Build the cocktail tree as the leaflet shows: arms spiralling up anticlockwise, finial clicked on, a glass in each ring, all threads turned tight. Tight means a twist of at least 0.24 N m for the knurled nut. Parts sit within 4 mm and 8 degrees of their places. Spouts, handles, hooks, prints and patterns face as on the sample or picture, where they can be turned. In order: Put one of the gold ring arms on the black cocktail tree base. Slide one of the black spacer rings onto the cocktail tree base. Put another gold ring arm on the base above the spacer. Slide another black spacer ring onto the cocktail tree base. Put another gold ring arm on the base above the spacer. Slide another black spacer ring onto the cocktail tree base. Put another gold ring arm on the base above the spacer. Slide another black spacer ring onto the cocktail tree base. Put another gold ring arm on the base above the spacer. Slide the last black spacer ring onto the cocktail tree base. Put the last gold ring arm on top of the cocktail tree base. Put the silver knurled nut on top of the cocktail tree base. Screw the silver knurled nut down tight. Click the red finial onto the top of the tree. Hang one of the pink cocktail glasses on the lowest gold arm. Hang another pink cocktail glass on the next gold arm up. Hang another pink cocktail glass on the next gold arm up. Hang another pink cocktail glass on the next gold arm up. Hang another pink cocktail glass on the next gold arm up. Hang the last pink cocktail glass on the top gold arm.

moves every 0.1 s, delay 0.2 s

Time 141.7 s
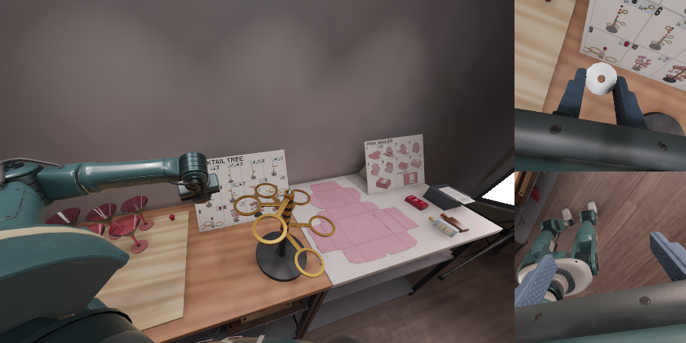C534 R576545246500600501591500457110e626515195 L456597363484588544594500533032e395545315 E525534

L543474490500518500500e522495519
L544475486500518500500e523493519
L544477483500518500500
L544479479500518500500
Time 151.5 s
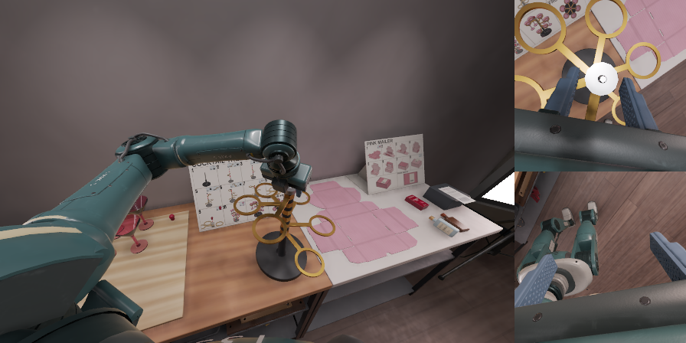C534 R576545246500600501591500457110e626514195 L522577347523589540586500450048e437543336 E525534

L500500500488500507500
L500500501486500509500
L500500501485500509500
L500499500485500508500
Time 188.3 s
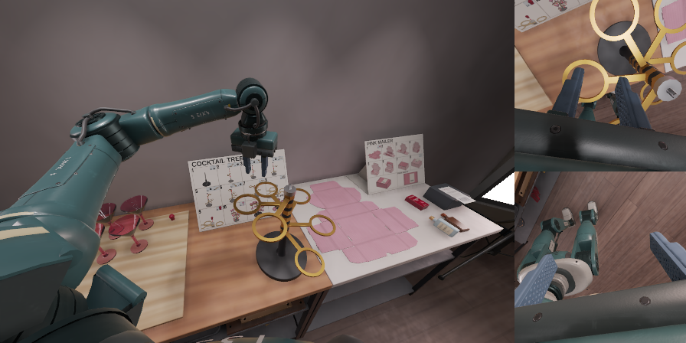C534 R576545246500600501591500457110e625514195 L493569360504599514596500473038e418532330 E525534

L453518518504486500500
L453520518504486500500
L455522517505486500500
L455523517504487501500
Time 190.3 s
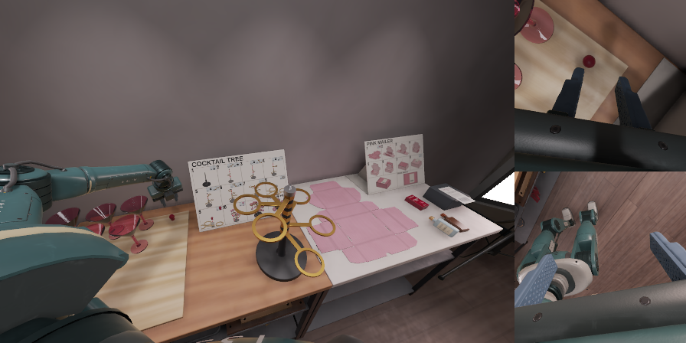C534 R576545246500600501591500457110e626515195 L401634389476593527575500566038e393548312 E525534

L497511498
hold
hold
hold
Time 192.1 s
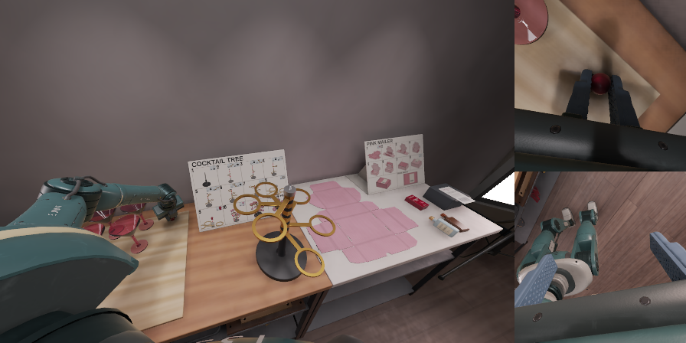C534 R576545246500600501591500457110e626515195 L397656390474593526571501570021e402558318 E525534

L507471499500507500500
L515465498501512500500
L525463495500516500500
L533463492500518500500
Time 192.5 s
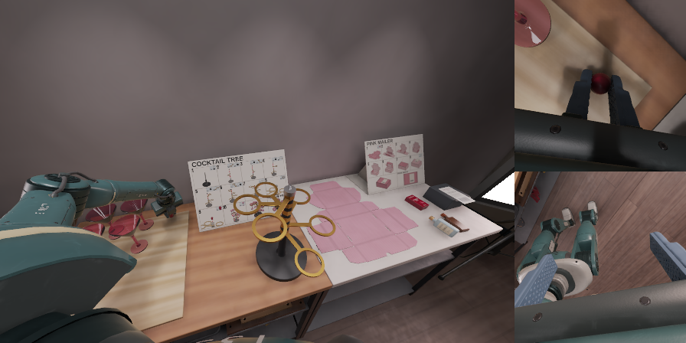C534 R576545246500600501591500457110e626515195 L399646390476593528576500565021e396551314 E525534

L537464491500518500500
L539465491500518500500
L540465490499518500500
L540466490499518500500
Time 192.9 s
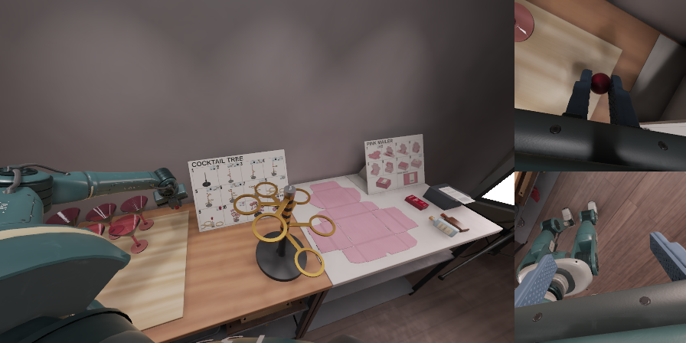C534 R576545246500600501591500457110e626515195 L414630387484593534591500542021e390545309 E525534

L541466490500519500500
L541467489500518500500
L542469487500518500500
L543470486500518500500
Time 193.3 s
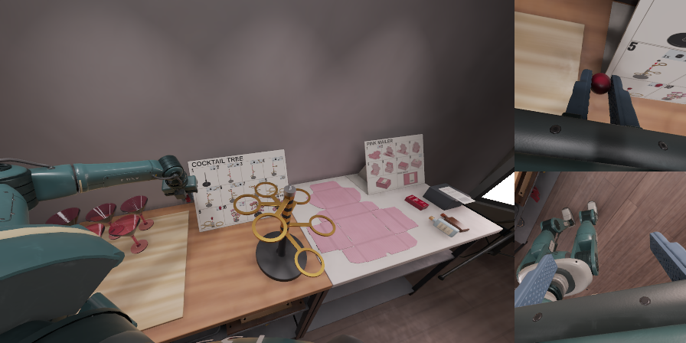C534 R576545246500600501591500457110e626515195 L434613381495593537599501512021e388542307 E525534

L543470485500518500500
L543471485499518499500e507494510
L544473483499518499500
L544474482500518500500
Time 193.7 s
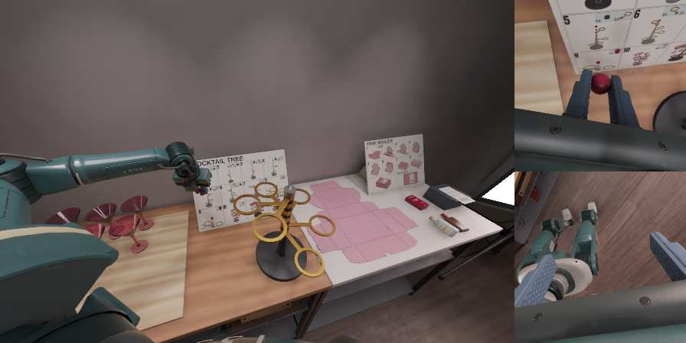C534 R576545246500600501591500457110e626515195 L451601376504593537599501487021e391541310 E525534

L544475481500518500500
L544476481500518500500
L545476480500518500500
Re500500499 L544477479499517500500e521492518
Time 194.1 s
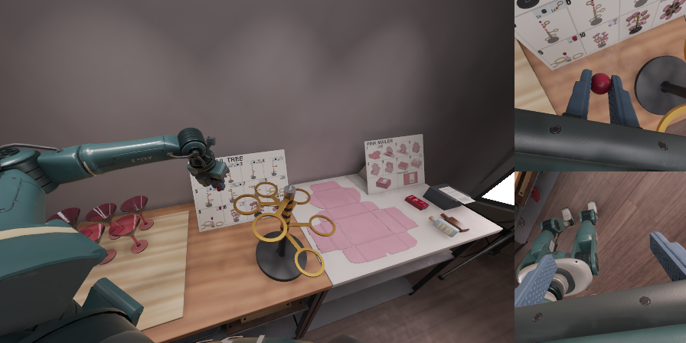C534 R576545246500600501591500457110e626515195 L471590368514593534592500460021e397539317 E525534

L544478479499517500500e522490518
L545478478500518499500
L545478479500518499500
L544478479500517500500
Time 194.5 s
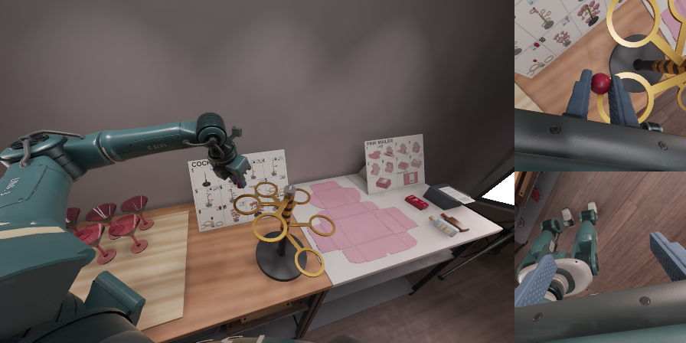C534 R576545246500600501591500457110e625514195 L491579358523593529578500437021e407535325 E525534

L543478480500517500500
L540480481500516500500
L531485485500512499500
L520491490500507499500e517493505
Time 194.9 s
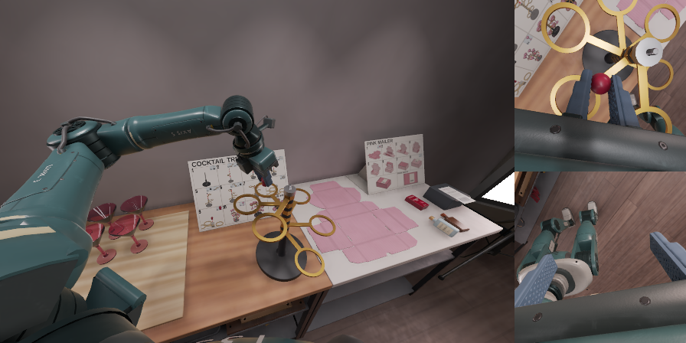C534 R576545246500600501591500457110e625514195 L510569349530593521558500419021e422532332 E525534

L510495495500504500500e507493502
L503498499e504498501
Le500500500
hold
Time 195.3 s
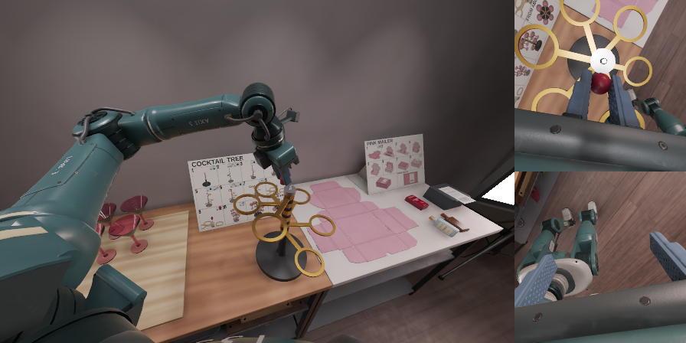C534 R576545246500600501591500457110e625514195 L518566345532593518549500413021e427530334 E525534

hold
L505501503
L511502506
L513504507
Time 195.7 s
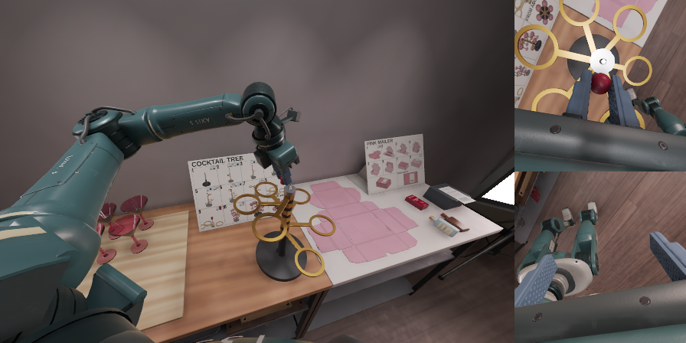C534 R576545246500600501591500457110e626514195 L518566346532593518550500413021e428529334 E525534

L511505505
L506506503
L502506501
L500506501
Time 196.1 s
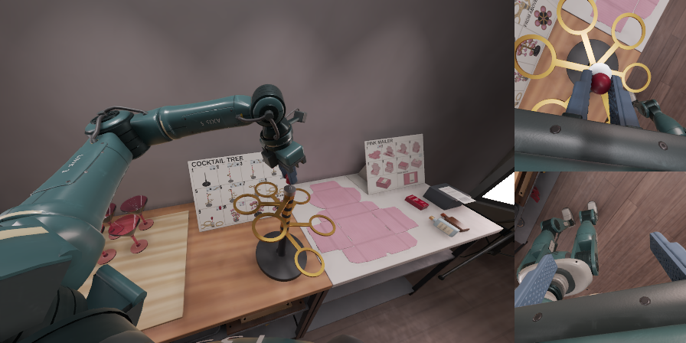C534 R576545246500600501591500457110e625514195 L523567348532593518550500413021e432530335 E525534

L500506500
hold
hold
hold
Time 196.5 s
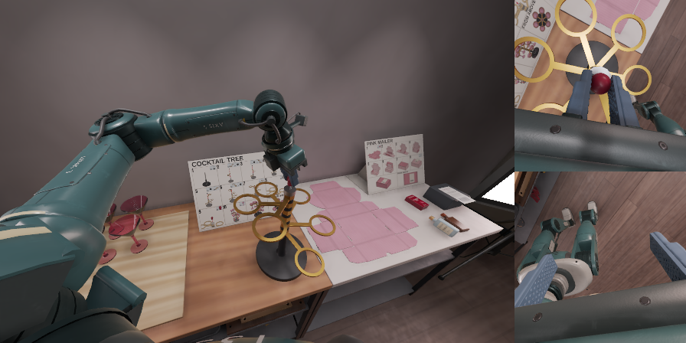C534 R576545246500600501591500457110e625514195 L523570348532593518550500413021e432531335 E525534

hold
L499503500
L499506500
L499507501
L499508501
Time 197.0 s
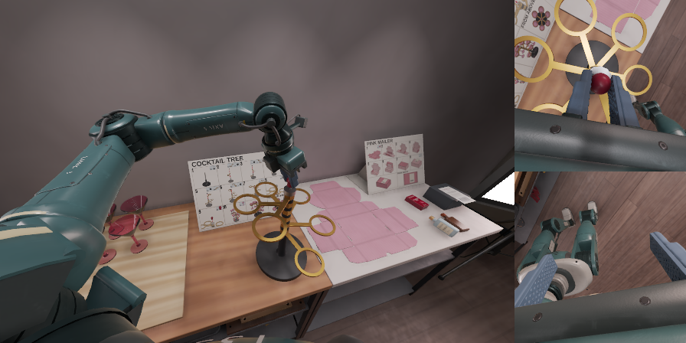C534 R576545246500600501591500457110e625514195 L523571348532593518550500413021e431532335 E525534

L499511501
L499513501
L499514501
hold
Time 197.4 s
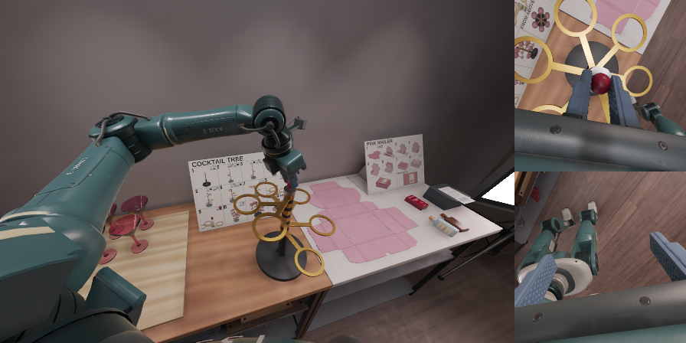C534 R576545246500600501591500457110e626514196 L523571349533592519550500413021e431532336 E525534

hold
L499517501
L499520501
L499523501
L499525501
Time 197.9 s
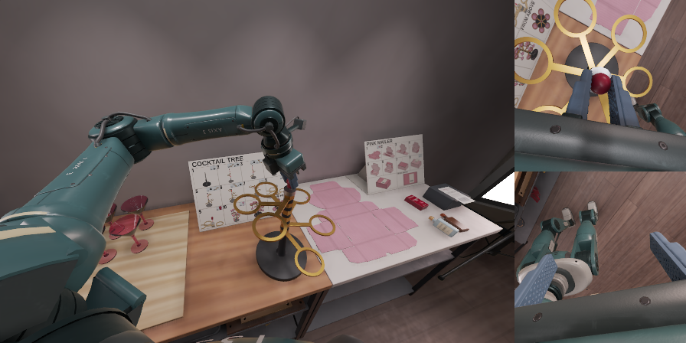C534 R576545246500600501591500457110e626514196 L523571349534592520550500413021e431532336 E525534

L499525501
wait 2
L499521501
L499516501
L499511501
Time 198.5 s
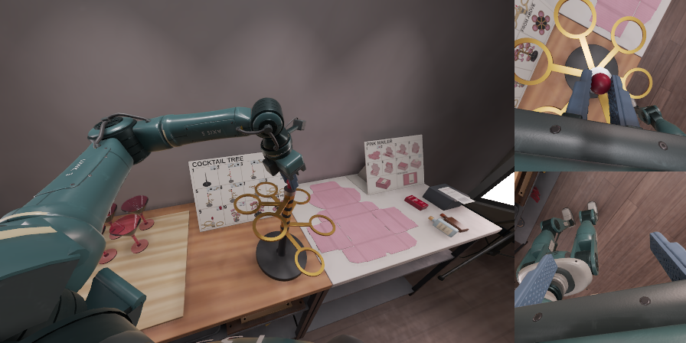C534 R576545246500600501591500457110e626515196 L523571349535591521550501413021e431533336 E525534

L499507501
L499502501
L499498501
L499497501
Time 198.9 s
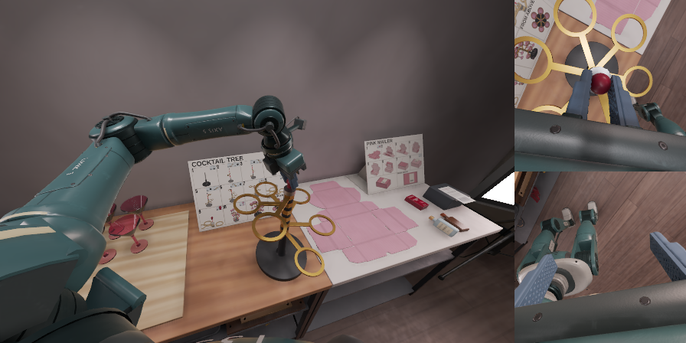C534 R576545246500600501591500457110e625514195 L523571348533593519550500413021e431532335 E525534

hold
hold
L498496501501499500517
hold
L499497500500500500500
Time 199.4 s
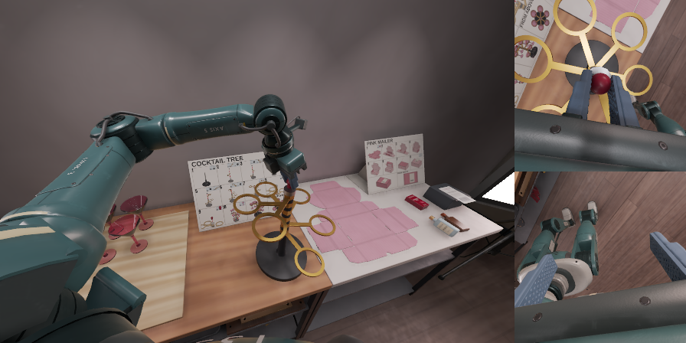C534 R576544246500600501591500457110e625514195 L523571348532593518550500413021e431532335 E525534

L500499500500500500540
L501492500500500500540
L499484500500500500540
L492483501499499501540
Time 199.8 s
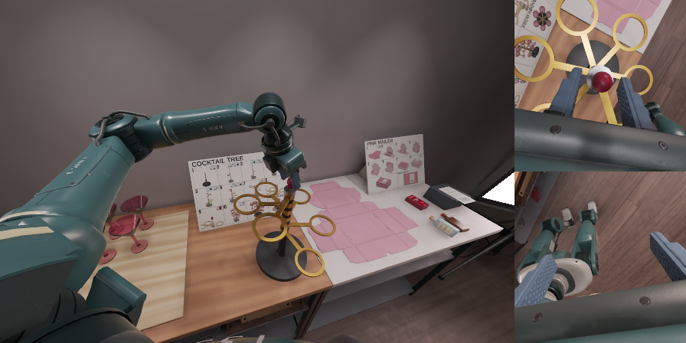C534 R576545246500600501591500457110e625514195 L523569348532593519550500414056e431531335 E525534

L483487502499498502540
L468496504499496502536
L454504505499495502500
L446509505498494502500e456504482
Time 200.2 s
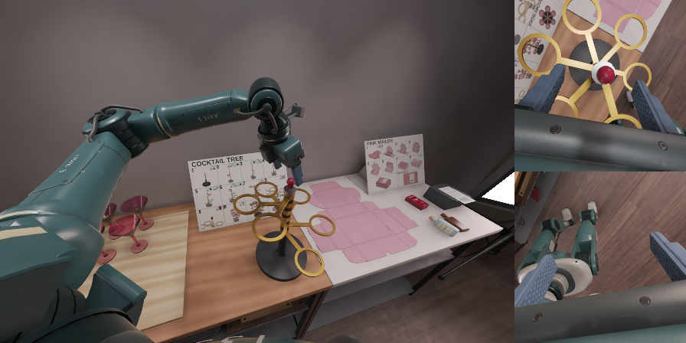C534 R576545246500600501591500457110e625514195 L515563349530594519553500415092e426529333 E525534

L446511505498494503500
L446512506498494503500
L446513506498493503500
L446514506498493503500
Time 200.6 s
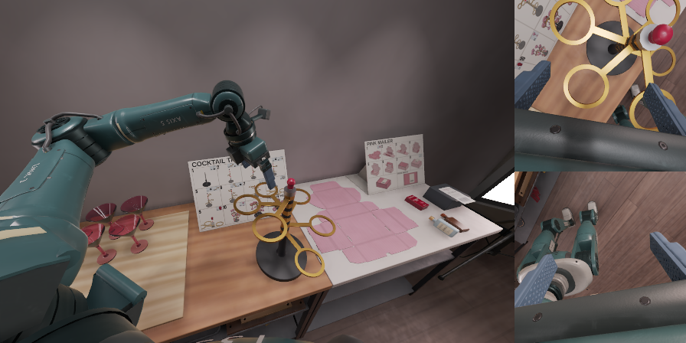C534 R576545246500600501591500457110e625514195 L491568352525595519561500420110e406532324 E525534

L447515505498493503500
L447516505497493503500
L447517504497493503500
L448519504497493503500
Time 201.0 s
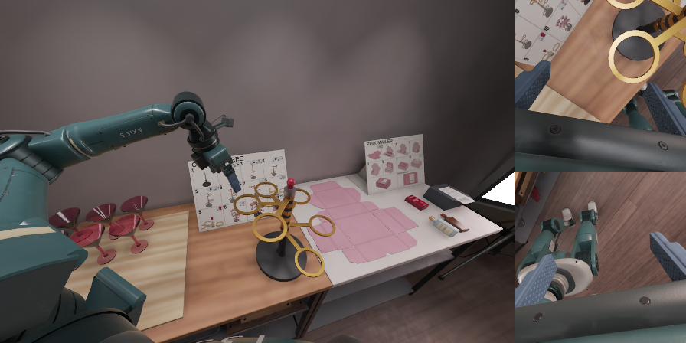C534 R576545246500600501591500457110e626514195 L470574354520596518568500427110e391536311 E525534

L448520504497492503500
L448520504497492503500
L449521504497492503500
L449523503497492503500
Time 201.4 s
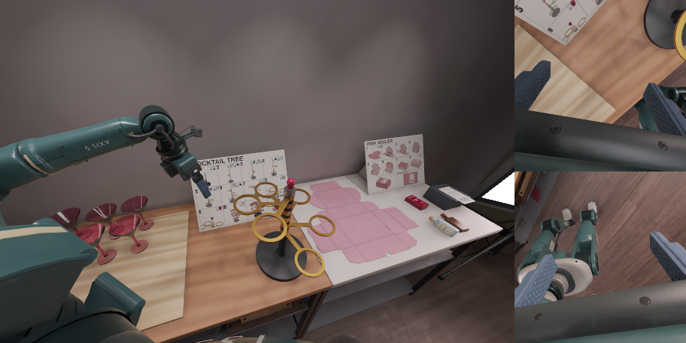C534 R576545246500600501591500457110e625514195 L444583356513598515577500436110e382537297 E525534

L450523503497492503500e490502479
L450523503497491503500e492502482
L451524502497491503500e493500485
L450525501496491502500e495499488
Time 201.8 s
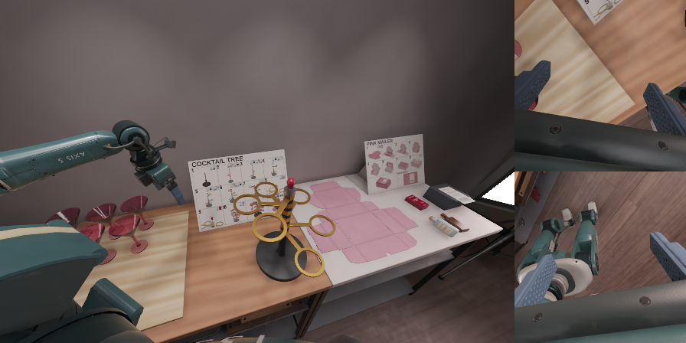C534 R576544246500600501591500457110e625514195 L424592357508599512583500445110e377537287 E525534

L450524501496491502500e496500492
L450524500496491502500e498501494
L451524499496491502500
L453524497496490502500
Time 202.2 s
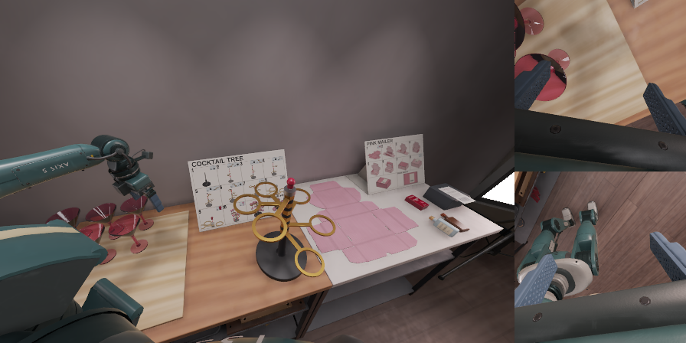C534 R576545246500600501591500457110e625514195 L402603357504600507590500457110e376537283 E525534

L456523496497491502500
L466518495497493502500
L478511495498495501500
L490505497
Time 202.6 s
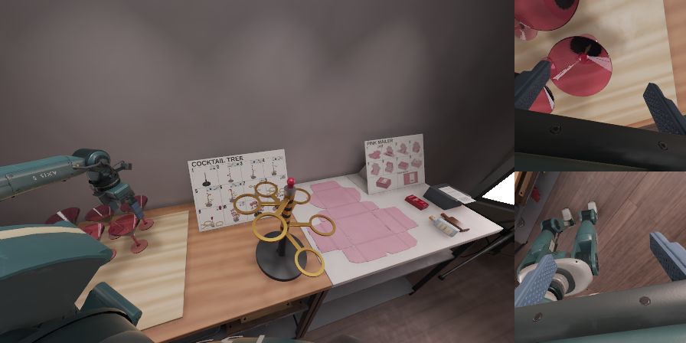C534 R576545246500600501591500457110e625514195 L382613355501600501595500470110e376537283 E525534

L497502499
hold
L500500500
L500501500
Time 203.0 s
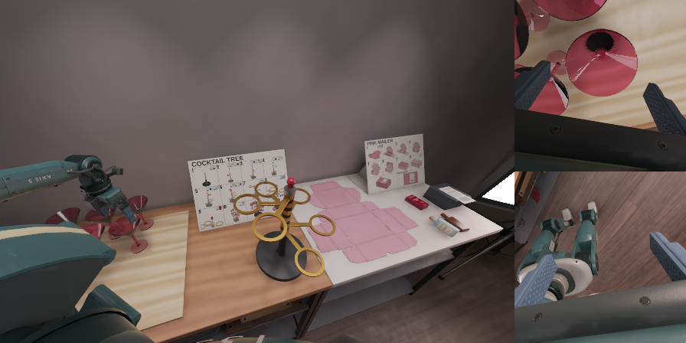C534 R576545246500600501591500457110e625514195 L377615354500600500596500473110e376537283 E525534

L501507500
L501514500
L501519500
L501521500
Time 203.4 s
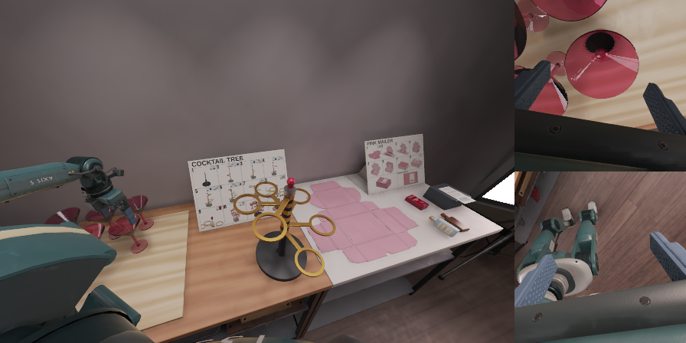C534 R576545246500600501591500457110e625514195 L378619354500600500596500473110e376537284 E525534

L501519500
L500515500500500500497
L500507501
hold
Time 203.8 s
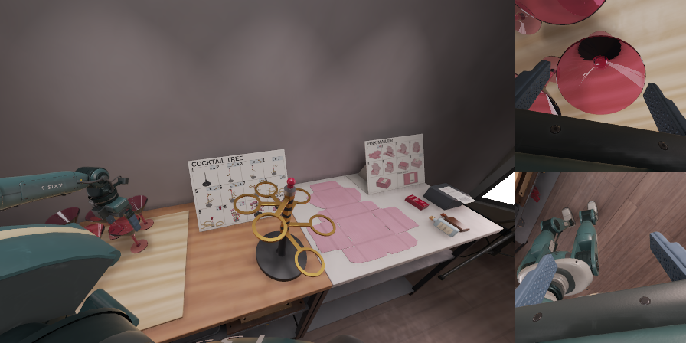C534 R576545246500600501591500457110e625514195 L378627354500600500596500473110e377538288 E525534

L500500500500500500497
hold
L500501500500500500497
hold
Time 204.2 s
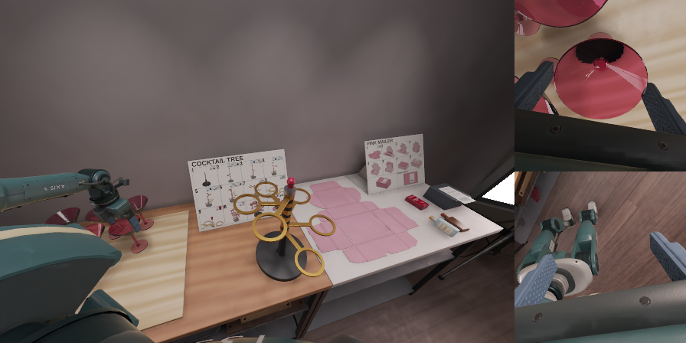C534 R576545246500600501591500457110e625514195 L378627355500600500596500473101e377538288 E525534

L500500500500500500497
hold
L500500500500500500497
hold
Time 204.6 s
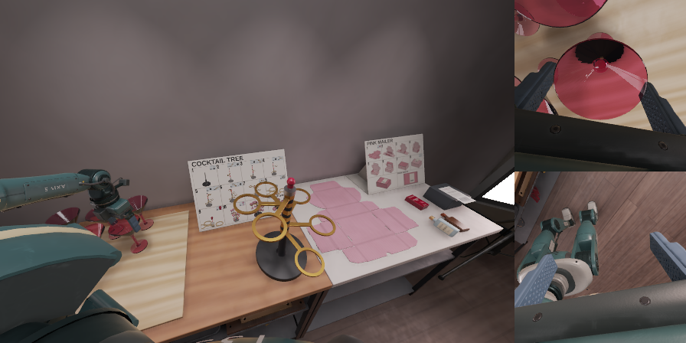C534 R576545246500600501591500457110e625514195 L378627355500600500596500473097e377538288 E525534

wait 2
L500491500
L501480500
L504471499500502500500
L510465498500504501500e495499486
L522464497500505500500e495501488
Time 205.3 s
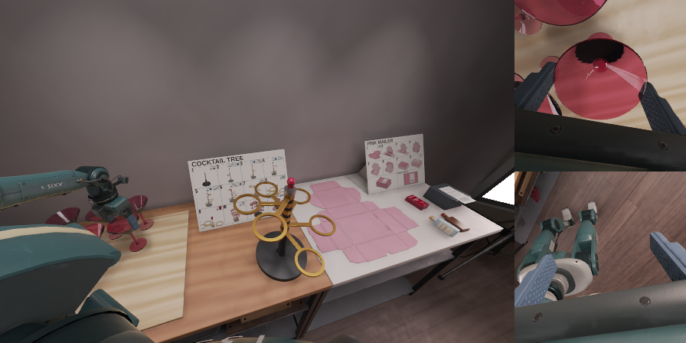C534 R576545246500600501591500457110e625514195 L378622354500600500596500473097e376537285 E525534

L534465496500505500500
L540467495500505500500
L542468495500505500500
L542469495500505499500
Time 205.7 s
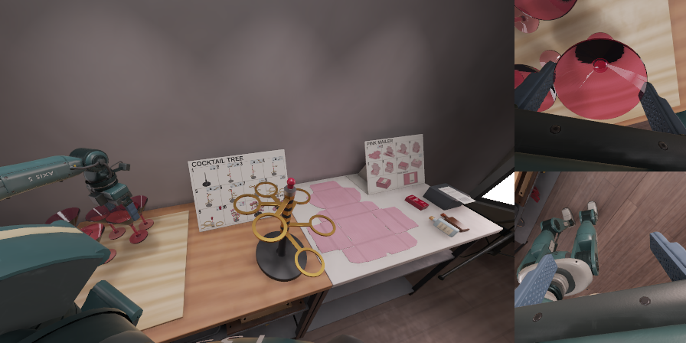C534 R576545246500600501591500457110e626514195 L390606353500600500594500466097e375537281 E525534

L543470494500506499500
L544470494499506500500
L544471495499505500500
L544472495500505500500
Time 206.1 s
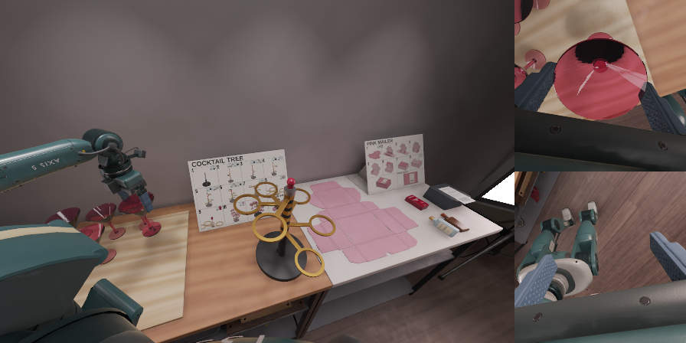C534 R576545246500600501591500457110e625514195 L409592350500600500591500458097e376537284 E525534

L544471494500505499500
L544471494500505499500
L544472494500505500500
L545472494500506500500
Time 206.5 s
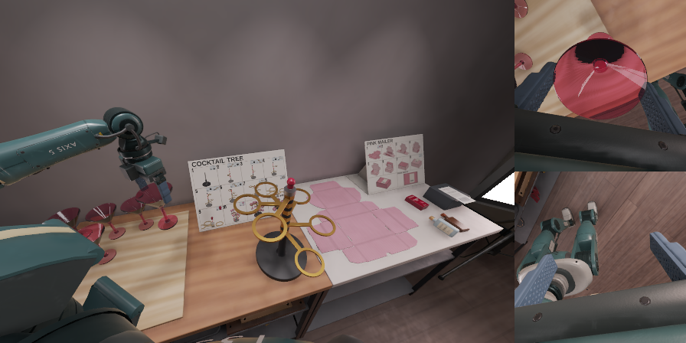C534 R576545246500600501591500457110e625514195 L430578348500600500587500450097e380537294 E525534

L545472494499506500500
L545473493499505499500e525491533
L546474493500505499500e528487532
L546474493500506500500e531487532
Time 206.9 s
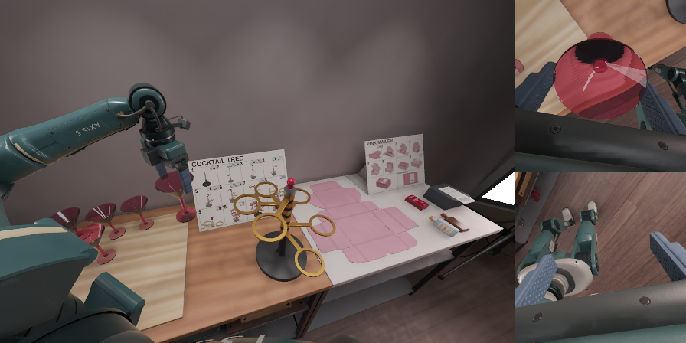C534 R576545246500600501591500457110e625514195 L448567345499600500582500443097e390535309 E525534

L546475493500505500500e533487530
L547476493500505499500e534478525
L547477492500506499500e534469519
L547478491500505500500e536466515
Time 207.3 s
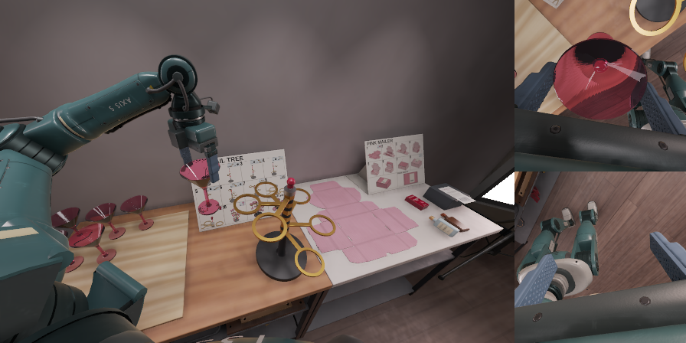C534 R576545246500600501591500457110e625514195 L469556342500600500578500437097e405527322 E525534

L548479491500505500500e539466512
L549481491500505500500e540469509
L549483490500506500500e543475508
L549486489500506500500e545483508
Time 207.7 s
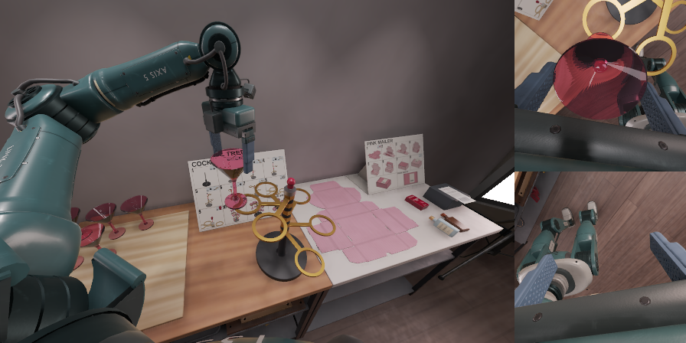C534 R576545246500600501591500457110e625514195 L490546338500600500572500431097e422512328 E525534

L550490488500505499500e545487506
L550498486500505499500e545491504
L548506486500505500500e544495502
L545518486500505500500
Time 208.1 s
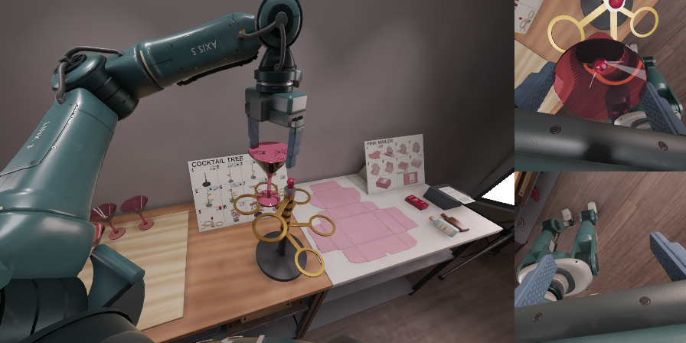C534 R576545246500600501591500457110e625514195 L512541333500600500566500425097e443506330 E525534

L539530486500505499500
L529539487500505499500
L521545489500506499500
L515549490500506500500
